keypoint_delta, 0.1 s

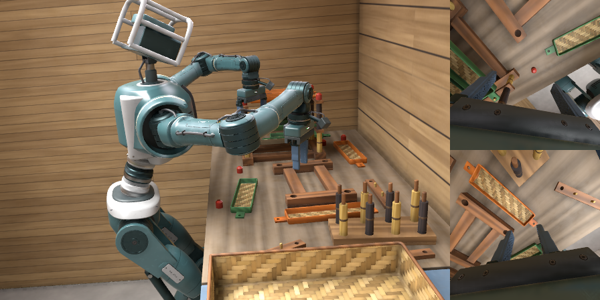R 186 483 1295, -1 100 1, -52 0 -85, 46. L 73 459 1748, 0 100 1, -75 0 -67, 110. Base. Camera 1478, -2 31 95, 100 8 0

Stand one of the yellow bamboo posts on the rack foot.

R531507451513500491492500507 L500500500 B500500500
